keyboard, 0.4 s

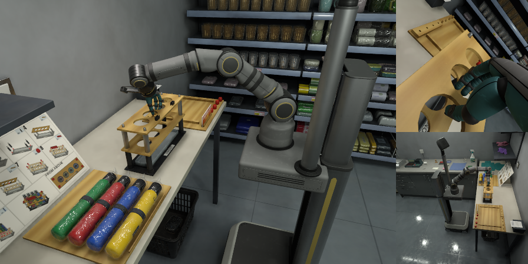R -187 478 995, 1 100 3, 31 -3 95, 27, tips 12 20 104, 18 59 106, 3 59 106. Base. Camera 1524, -1 51 86, 100 2 0

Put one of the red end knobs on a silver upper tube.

> d3 r27 w5 q1 z4 thumb 0 -1 1 index 0 2 0 middle 1 1 0
